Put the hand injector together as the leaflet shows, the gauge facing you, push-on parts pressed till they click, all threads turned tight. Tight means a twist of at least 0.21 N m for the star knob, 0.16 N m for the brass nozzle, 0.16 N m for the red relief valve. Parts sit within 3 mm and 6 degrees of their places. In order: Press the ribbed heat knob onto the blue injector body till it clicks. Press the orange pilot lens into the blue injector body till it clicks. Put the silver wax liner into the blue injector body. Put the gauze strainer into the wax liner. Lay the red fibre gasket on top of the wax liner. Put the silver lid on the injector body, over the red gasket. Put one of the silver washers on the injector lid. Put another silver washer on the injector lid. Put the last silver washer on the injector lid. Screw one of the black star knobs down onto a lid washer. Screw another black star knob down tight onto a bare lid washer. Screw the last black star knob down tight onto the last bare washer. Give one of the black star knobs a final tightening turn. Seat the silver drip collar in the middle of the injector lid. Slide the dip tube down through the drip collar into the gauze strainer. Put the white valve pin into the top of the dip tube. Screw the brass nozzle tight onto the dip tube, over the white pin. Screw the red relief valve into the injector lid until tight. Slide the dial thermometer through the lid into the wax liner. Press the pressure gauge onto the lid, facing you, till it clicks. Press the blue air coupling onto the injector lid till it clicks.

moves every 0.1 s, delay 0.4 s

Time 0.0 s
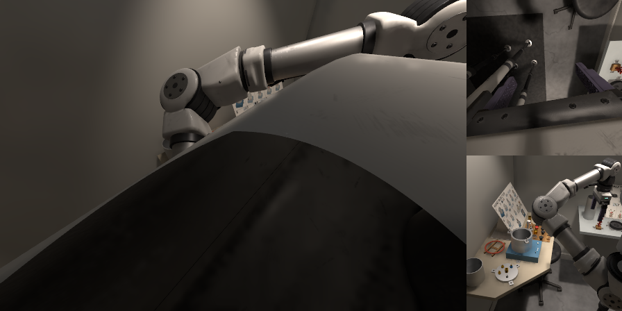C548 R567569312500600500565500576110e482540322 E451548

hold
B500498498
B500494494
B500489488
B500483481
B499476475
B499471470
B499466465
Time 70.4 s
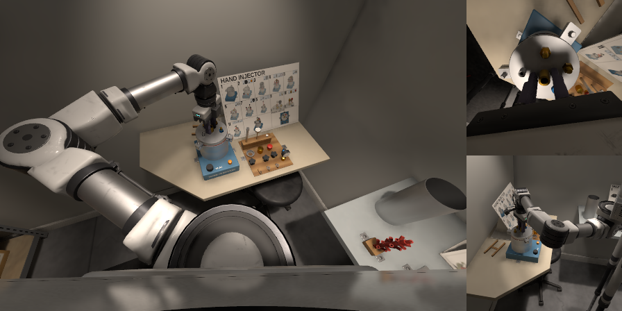C555 R481611359500600499543501590027e426552288 E499555

R532502489500512500500
R540511486500515500500
R545520485500517500500
R547525485500517500500
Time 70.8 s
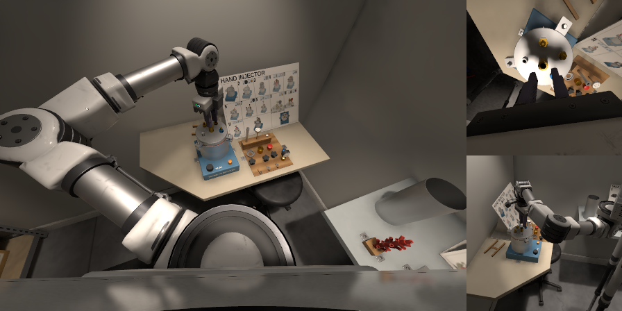C555 R485603358500600499548501587027e428549289 E499555

R548527484500518500500
R548527484500518500500
R548528484500518500500
R547529485500517500500
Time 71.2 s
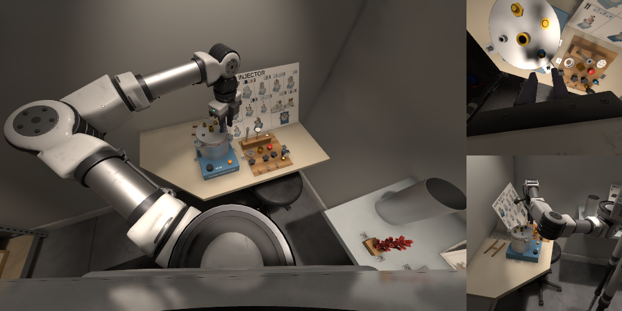C555 R504610352499600500568501574027e432551298 E499555

R546530485500517500500
R544533485500516499500
R540536486500515499500
R534539488500513500500
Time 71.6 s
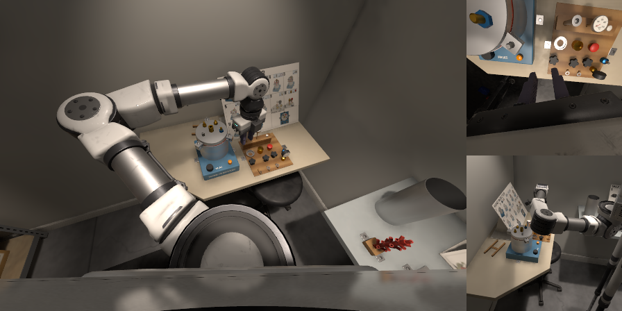C555 R523621346499600500584501554027e442556310 E499555

R526537492500509500500
R516533495500505499500
R507523498500503499500
hold
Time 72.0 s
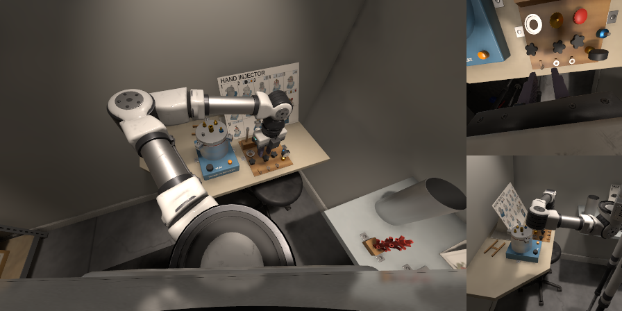C555 R540636340499600500593501535027e454563322 E499555

R500502500500500500500
hold
hold
R500510500
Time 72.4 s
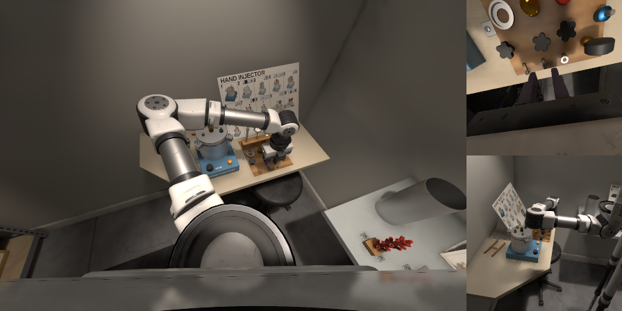C555 R544646339499600500595501530027e458568325 E499555

R500520499500500499500
R500523499
R500519500
R500511500
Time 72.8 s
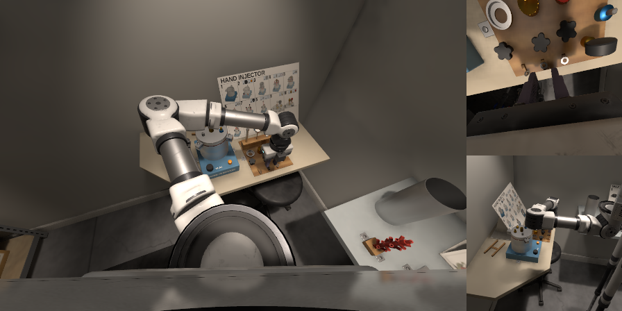C555 R544646339499600500595501531027e458569325 E499555

R500505500
hold
hold
hold
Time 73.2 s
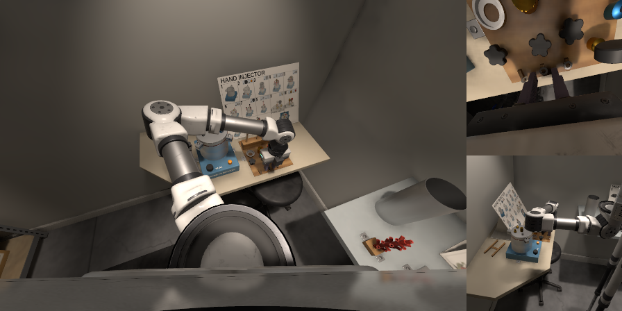C555 R544654339500600500595500531027e458573326 E499555

R500500500500500500473
hold
hold
hold
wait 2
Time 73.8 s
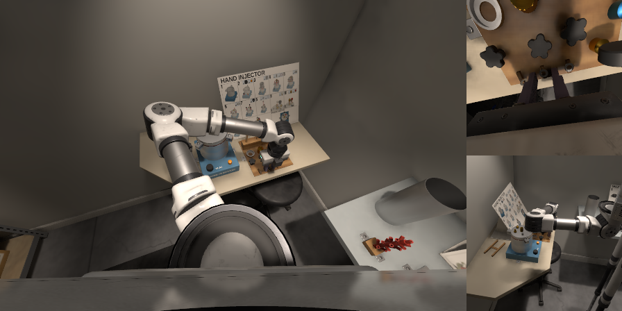C555 R544655339500600500595500531020e458573326 E499555

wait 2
R496488501501498500500
R491476503501495500500
R483466506500490500500
R475463508499486500500
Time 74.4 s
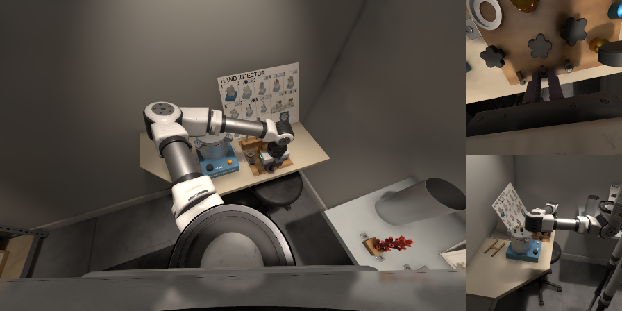C555 R544655339500600500595500531015e458573326 E499555

R468462511500483500500
R465462513500481500500
R465463513500481500500
R465463513500481500500e478484475
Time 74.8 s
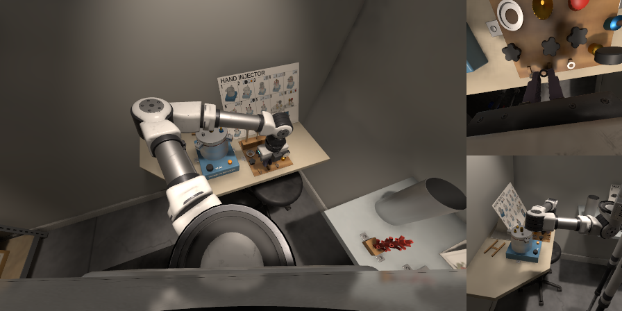C555 R536641341500600500589500545015e452566321 E499555

R465464513500480501500
R465466513499480501500
R465467513500481500500
R466470512500481500500
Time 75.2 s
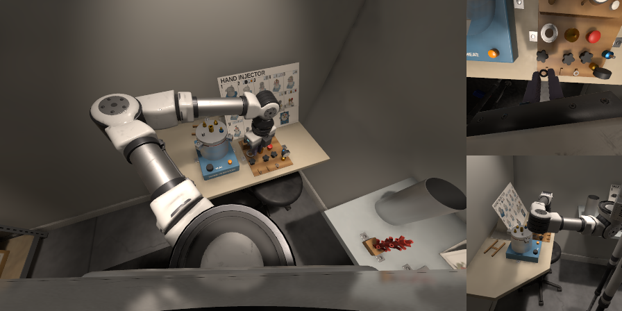C555 R522625347500600501574499567015e441558310 E499555

R469476511500483500500
R473485509500485500500
R480497508500489500500
R487506505500493501500
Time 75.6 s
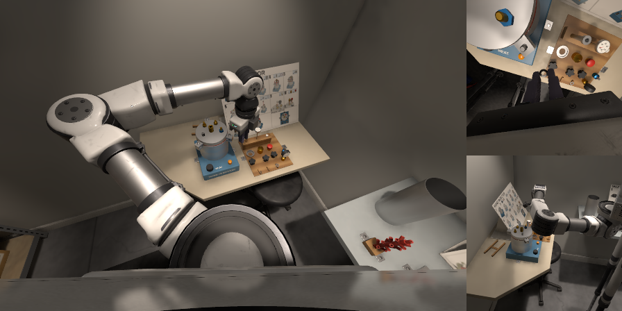C555 R508612352500600501553499585015e434551301 E499555

R494508503
R498504501500499500500
hold
hold
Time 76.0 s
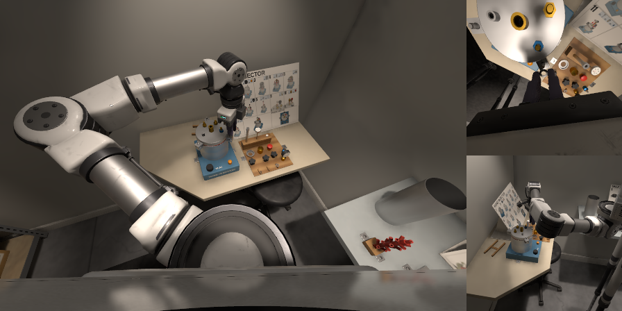C555 R500612354500600500541500591015e432550296 E499555

R500501500
R500503500
R501505500
R501506500
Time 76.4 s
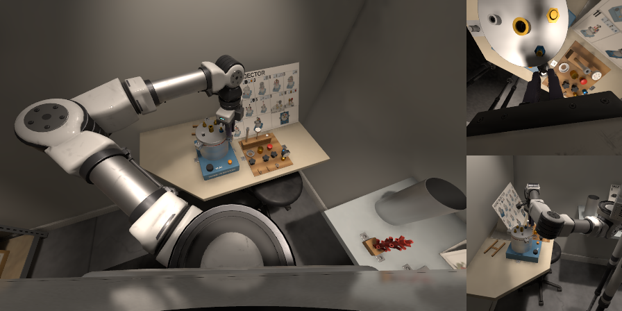C555 R500612354500600500541500591015e431550296 E499555

R500506500
R500506500
R500506500
R500506500
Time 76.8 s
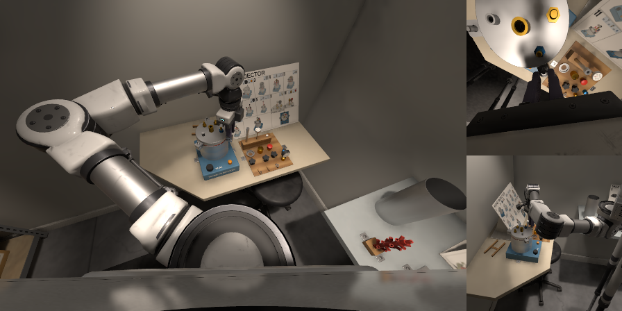C555 R500614354500600500541500591015e431551296 E499555

R500506500
R500505500
hold
R500500500
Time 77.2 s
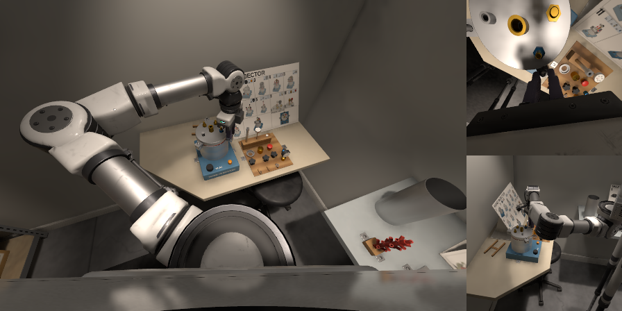C555 R500616354500600500541500591015e431552296 E499555

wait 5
R500500500500500500510
R500500500500500500507
hold
hold
R501497500
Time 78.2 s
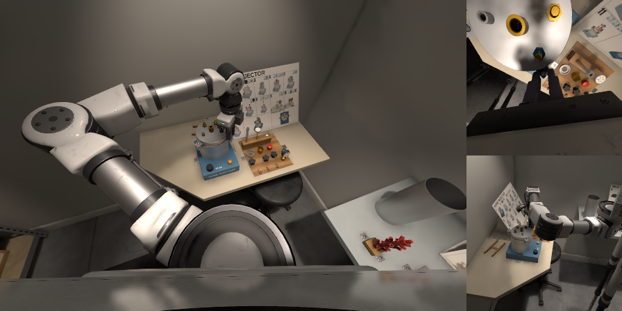C555 R500617354500600500541500591015e431553296 E499555

R503487499500501500500
R507482498500503500500
R514486496500507500500
R523497495500511500500
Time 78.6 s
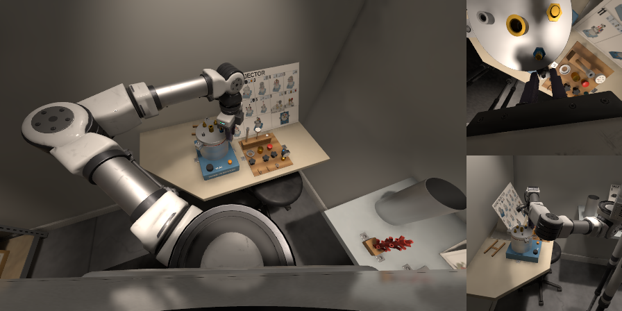C555 R500617354500600500541500591022e431552296 E499555

R533508493500515500500
R540517491500517500500
R544524489500519500500
R545529489500520500500
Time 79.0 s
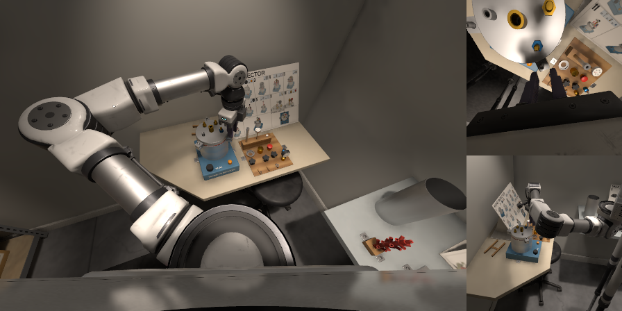C555 R506612353500600500549500587022e434550299 E499555

R545531489500520500500
R545531490500520500500
R545532490500520500500
R545532490500520499500
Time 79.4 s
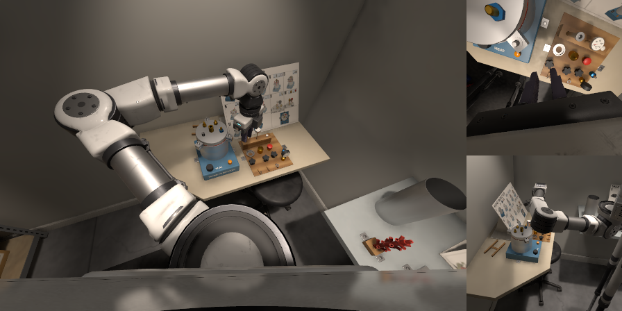C555 R521619350500600500567500575022e442554310 E499555

R543532490500519499500
R539530490500517499500
R530527492500513500500
R520520495500509500500
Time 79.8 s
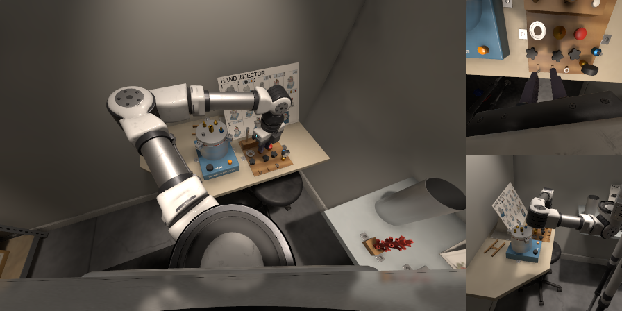C555 R539632345499600500585501553022e455561323 E499555

R509510498
hold
hold
hold
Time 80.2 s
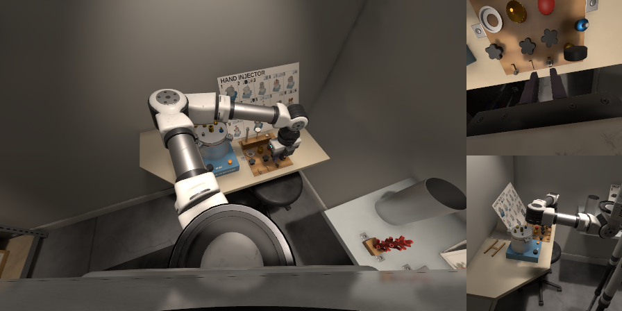C555 R554644342500600500595500532022e467567330 E499555

R500511501500500500505
R500521501
R501526501
R501521501
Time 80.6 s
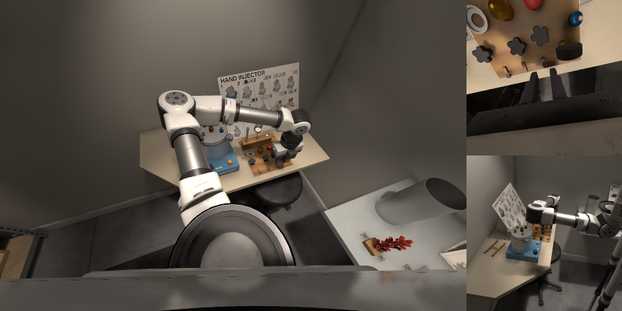C555 R555645342500600500595500531022e467568330 E499555

R500513500
hold
hold
hold
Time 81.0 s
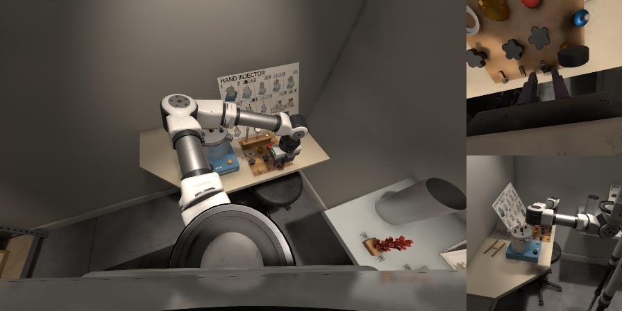C555 R555653342500600500595500531027e468572331 E499555

R500500500500500500473
hold
hold
hold
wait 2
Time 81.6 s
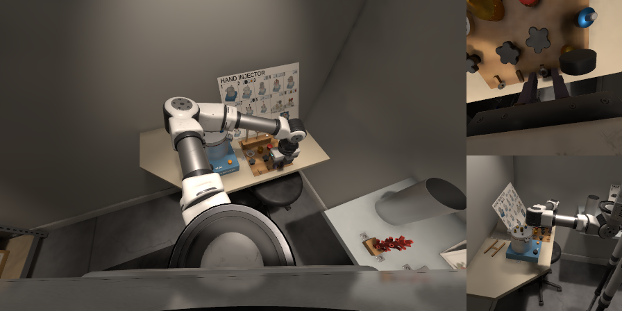C555 R555655342500600500595500531027e468573331 E499555

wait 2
R497490499500501500500
R491481497500502500500
R481474493500504500500
R470473490500506500500
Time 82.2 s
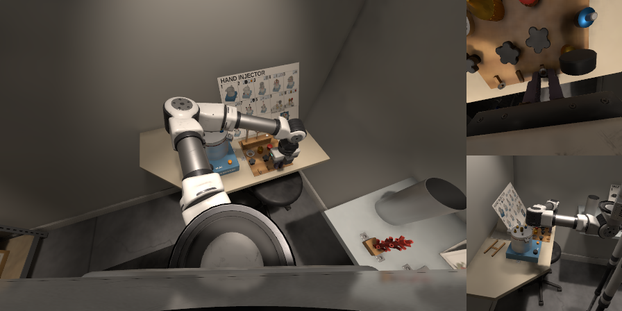C555 R555655342500600500595500531015e468573331 E499555

R461472488500508500500
R455472488500509500500
R452472489500510500500e455485464
R451472491499511500500
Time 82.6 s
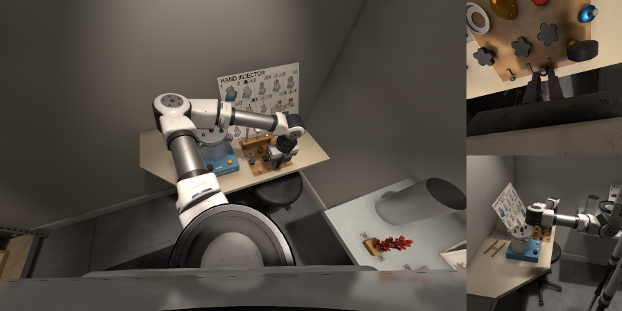C555 R548646340500600500597500526015e461567327 E499555

R450473493499511501500
R450473496499510501500
R450473498500510501500
R450473500500511500500
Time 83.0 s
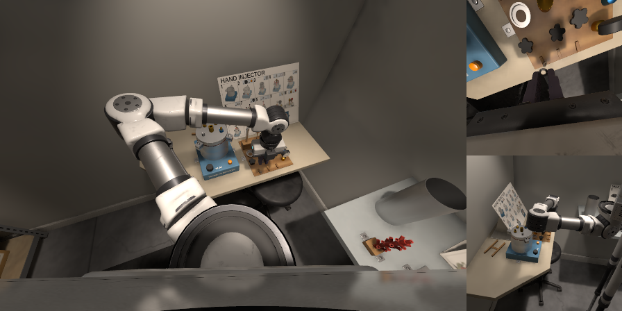C555 R527633335501600500599499510015e443560312 E499555

R450473503500511500500
R450474506499510500500
R450474508499510501500
R451475510500511501500
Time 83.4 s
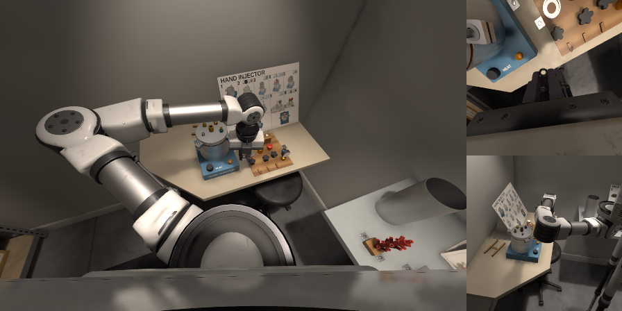C555 R509623334501600501600500497015e428555293 E499555

R452478512500511501500
R455483514500510500500
R462492513500508500500
R470500511500506501500
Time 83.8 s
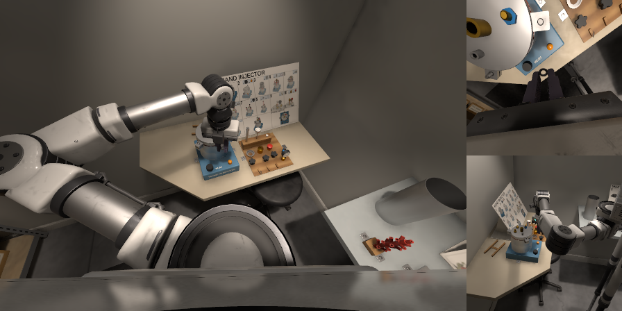C555 R489612336501600500598499483015e421555276 E499555

R480509508500504501500
R489514505
R495511502500501500500
hold
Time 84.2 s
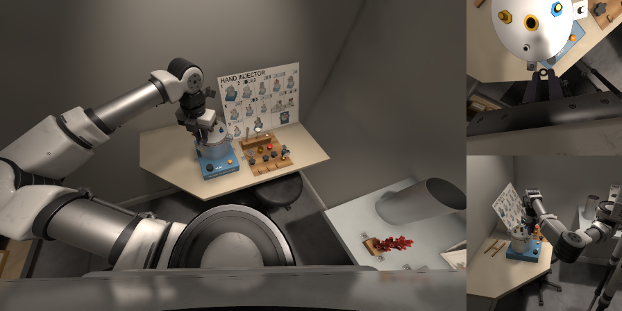C555 R473608341501600500596499471015e418557269 E499555

hold
hold
R500501501
R499503501
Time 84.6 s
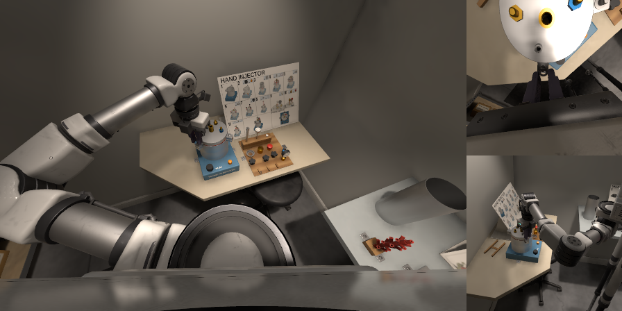C555 R469612342500600500595500469015e417559269 E499555

R499505500
R499506500
R500506500
R500506500
R501506500
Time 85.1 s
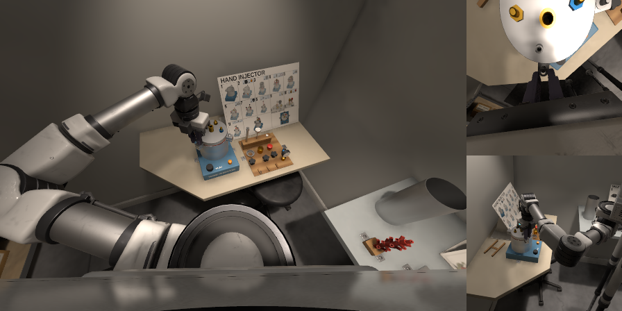C555 R469613342500600500595500469015e417560269 E499555

R500506500
R500506500
R500505500
hold
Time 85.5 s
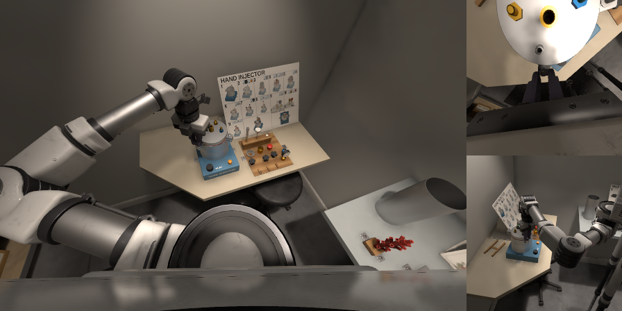C555 R469616342500600500595499469015e417561269 E499555

hold
R500500500
hold
hold
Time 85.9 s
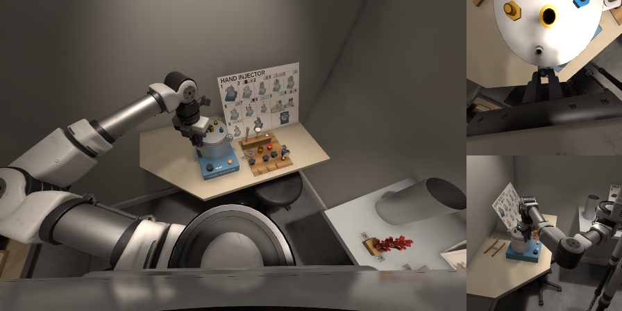C555 R469617342500600500595500469015e417562269 E499555

hold
R500500500500500500510
R500500500500500500507
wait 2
R500498500
R502489498500501500500
R505482496500502500500
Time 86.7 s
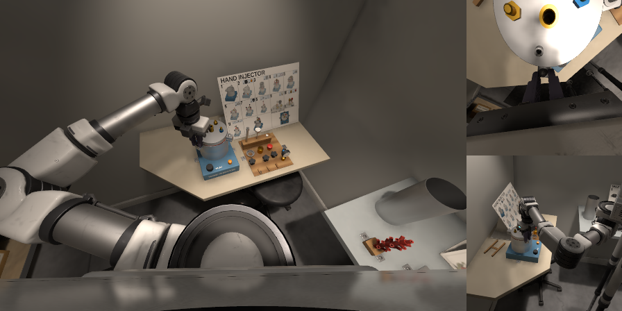C555 R469617342500600500595500469022e417562269 E499555

R511483491500504500500
R517491487500506500500
R525501482500509500500
R532510479500512500500
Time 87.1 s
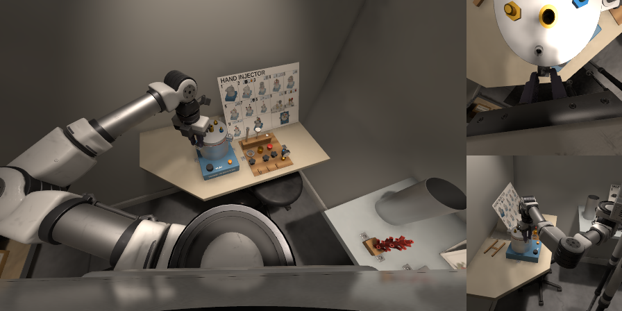C555 R470613342500600500595500468022e417560269 E499555

R539519479500515500500
R543526481500516500500
R545530484500516500500
R546531487500516500500
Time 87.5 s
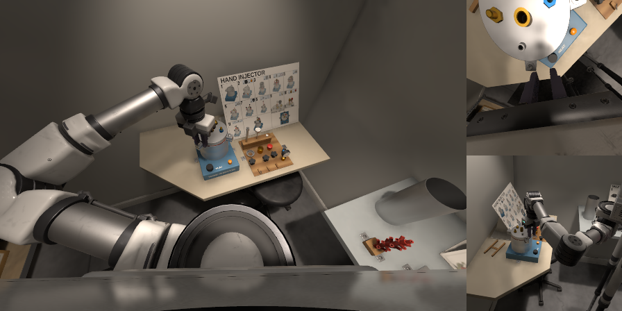C555 R478611336500600500591500459022e418559270 E499555

R546531491500515499500
R547532495500515499500
R547532500500515500500
R547531503500515500500
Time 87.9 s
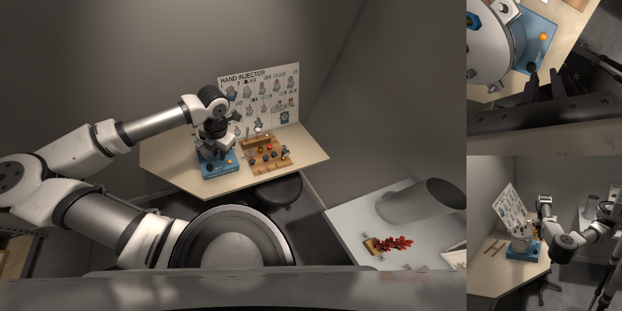C555 R498624329499600500578501438022e421563281 E499555

R544530506500514499500
R539528508500513499500
R530524508500510500500
R521519506500506500500
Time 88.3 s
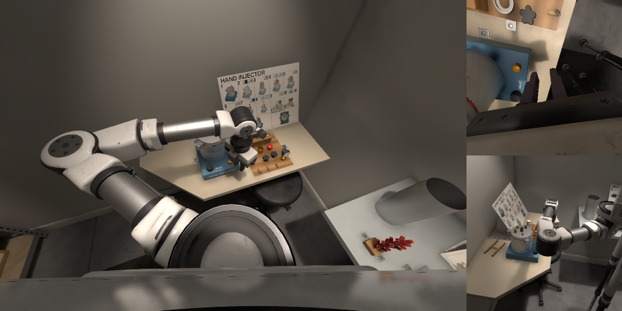C555 R514635328500600500566500424022e431569301 E499555

R511510503500503499500
hold
hold
R499500500
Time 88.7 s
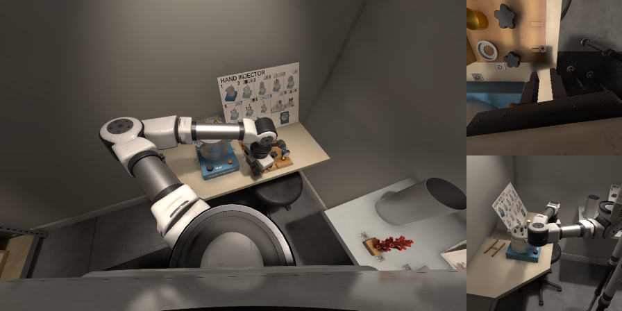C555 R529647331500600499552500415022e442575314 E499555

R500500500500500500478
R500500500
hold
hold
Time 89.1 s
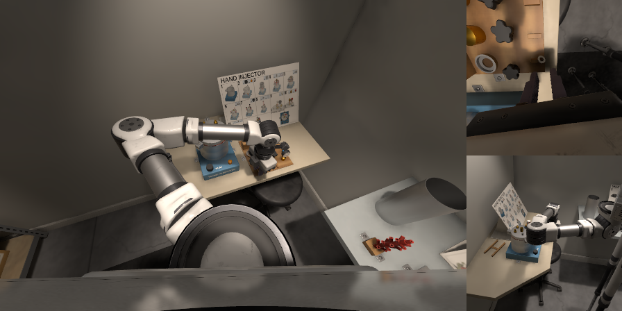C555 R530648331500600500551499414022e442575314 E499555

hold
hold
hold
R500506500
